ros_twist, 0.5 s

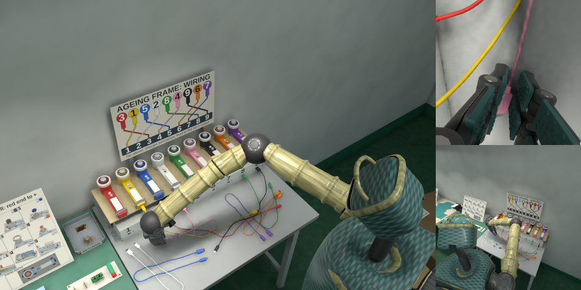R 792 176 26, 20 -23 -95, -78 55 -30, 14. Camera -10 711 1464, 49 -54 -68, -73 -68 2

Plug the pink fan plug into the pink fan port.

twist: {linear: {x: 0.027, y: -0.021, z: -0.004}, angular: {x: 0.30, y: 0.23, z: 0.01}}
gripper: {position: 0.026}
